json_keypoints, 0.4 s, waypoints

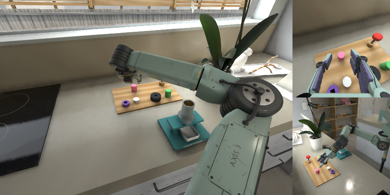R 805 256 108, 69 16 -70, 23 -97 0, 53. Base. Head 16 37. Camera 239 24 455, 77 22 -61, 27 -96 0
{"arm": {"points": [722.2, 236.7, 192.5, 797.0, 291.8, 108.2, 813.8, 220.8, 108.3]}, "base": [0.0, 0.0, 0.000], "head": [0.278, 0.651]}

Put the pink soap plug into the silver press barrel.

{"arm": {"points": [752.0, 243.7, 142.5, 826.7, 298.6, 58.2, 843.5, 227.7, 58.3]}, "base": [0.0, -0.2, 0.000], "head": [0.277, 0.650]}
